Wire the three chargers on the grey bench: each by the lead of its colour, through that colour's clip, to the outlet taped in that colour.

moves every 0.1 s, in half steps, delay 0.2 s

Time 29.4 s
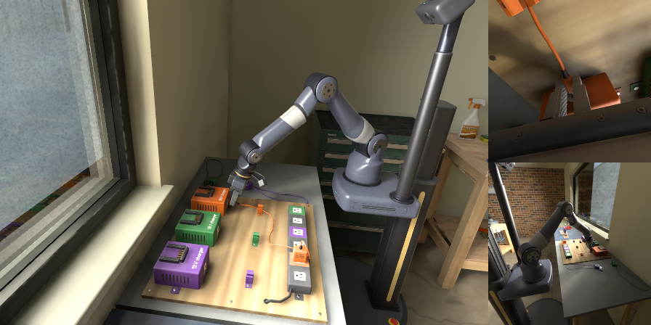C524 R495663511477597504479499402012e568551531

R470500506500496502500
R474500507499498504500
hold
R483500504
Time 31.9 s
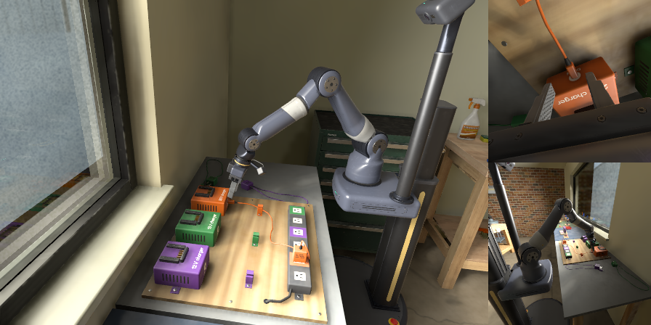C524 R494650514476597501470493405058e574544535

R492464547485536503500
R488472553483536502500
R488478555481534502500
R488482557481532502500
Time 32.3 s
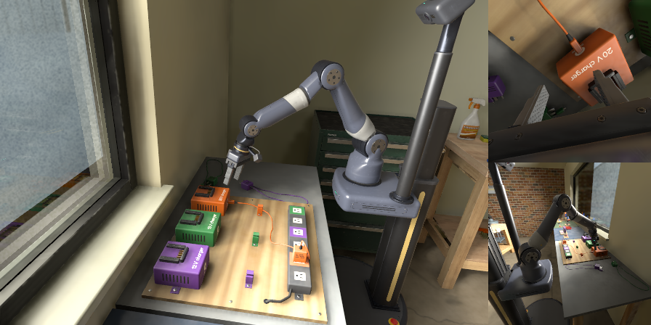C524 R492643524474596496447482417070e576540542

R488486557479532502500
R486490554480532500500
R486494556478532497500
R486498554478530497500
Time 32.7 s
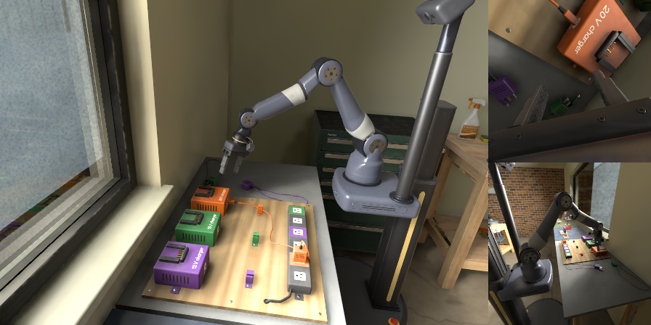C524 R489640536471595488429471436070e576539549

R486498556476530497500
R486500552477530495500
R486502552475530494500
R485502550475528494500
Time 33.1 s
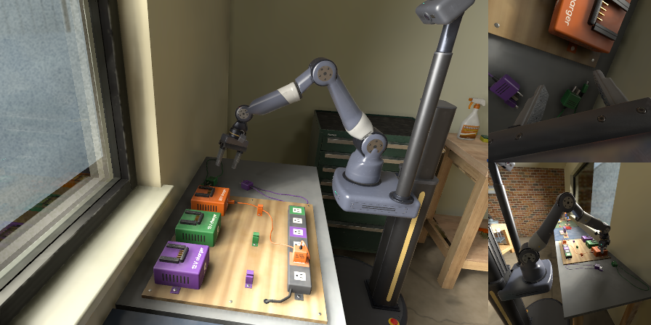C524 R485640547471593479415465460070e574541557

R487504550473526492500
R485508548474526490500
R486508546474526490500
R486510546474526490500
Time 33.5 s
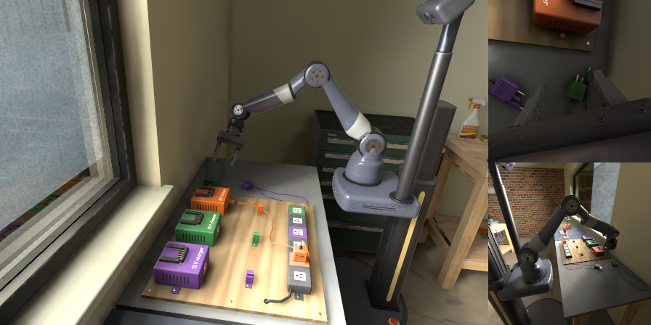C524 R482641557471590467407465486070e570545566

R488512544474524488500
R489514543472522486500
R487516538472522488500
R486520536472522486500
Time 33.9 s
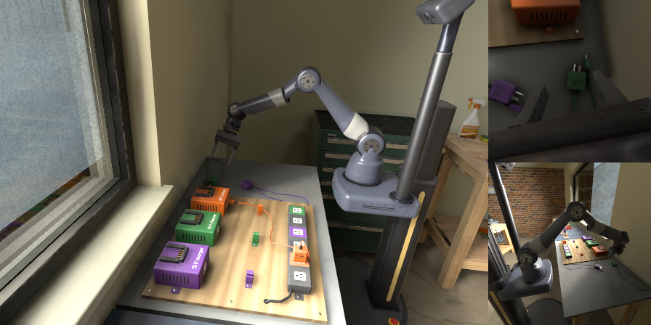C524 R478644568472583452404475513070e565553574

R487522532470520485500
R490524525472518486500
R492524517476516487500
R494522511480512487500
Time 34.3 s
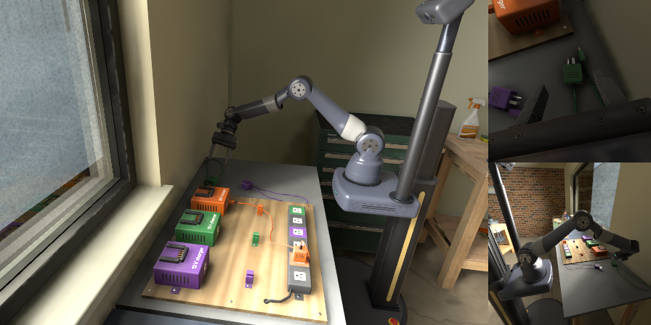C524 R475649574473576441405489529070e560564583

R494520507484510490500
R497512503489508494500
R500506502495504497500
R502502500
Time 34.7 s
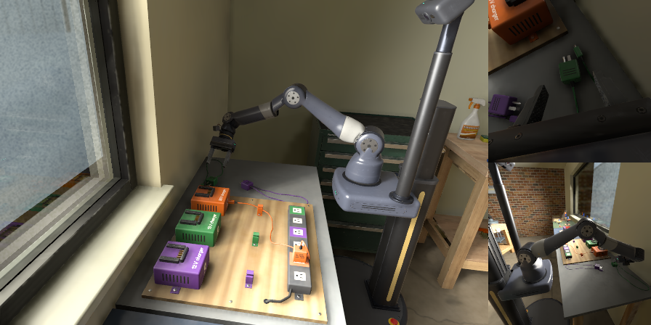C524 R473653576474571434407500537070e558572586

hold
hold
hold
hold
hold
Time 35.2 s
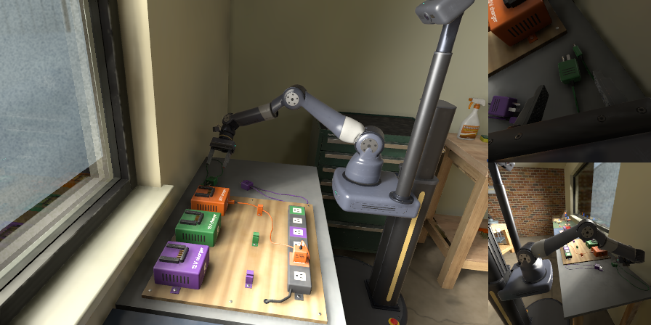C524 R473654576474570434407501538070e557572587

R503498497
hold
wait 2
R499504496498500500481
R496514489
